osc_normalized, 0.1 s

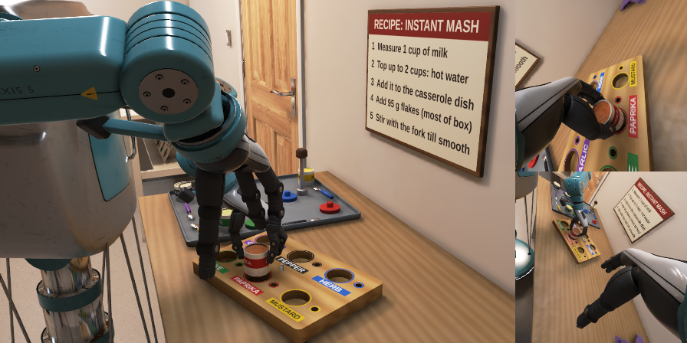R 375 -451 302, 0 0 -100, 50 87 0, 96, tips 15 -12 123, 21 106 124, 4 106 125. L 391 -46 79, 0 0 -100, -97 25 0, 43, tips 15 -19 124, 24 -77 126, 6 -77 125. Base. Camera 394 -923 530, 1 95 -31, 100 -2 -5

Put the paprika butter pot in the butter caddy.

[0.000, 0.000, 0.000, 0.000, 0.000, 0.000, -1.00, 0.000, 0.000, 0.000, 0.000, 0.000, 0.000, 0.000, 0.000, 0.000, 0.003, 0.008, -0.006, 0.000, 0.000, 0.000, 0.42, 0.000, 0.000, 0.000, 0.000, 0.000, 0.000, 0.000, 0.000, 0.000, 0.000, 0.000, 0.000]
